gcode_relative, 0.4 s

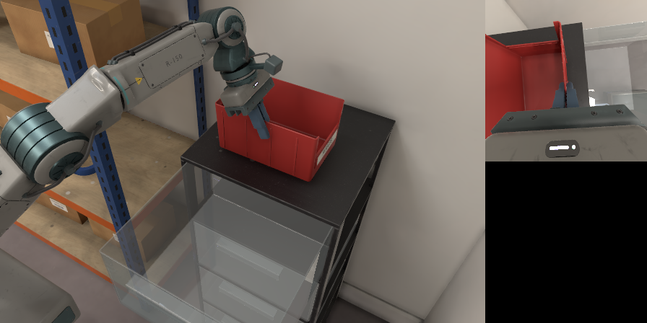R 389 620 324, 43 3 -90, -1 -100 -4, 3. Camera 682 24 876, -36 62 -69, 86 51 1

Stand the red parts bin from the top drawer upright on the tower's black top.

G91 G1 X0.7 Y0.7 Z-10.6 A-0.1 B0.2 C0.3 S0.0
